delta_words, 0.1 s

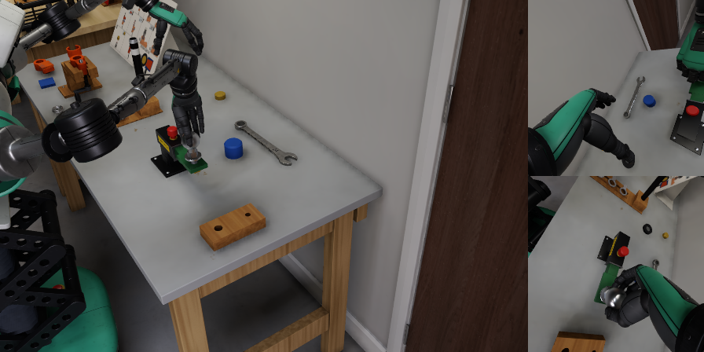R -225 767 1167, 16 92 -37, -27 40 88, 39, tips 15 22 124, 21 74 125, 3 77 125, -12 70 122, -27 72 110. L -268 644 1430, 0 100 0, -100 0 4, 96, tips 15 12 123, 21 -106 124, 4 -106 125, -13 -107 122, -28 -104 102. Base. Camera 946, -3 61 79, 100 4 0

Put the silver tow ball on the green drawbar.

R left 1 down 2 tipaway 0 close 15t502525493i499483496m501488496r500500500l500500500 L left 1 B500500500
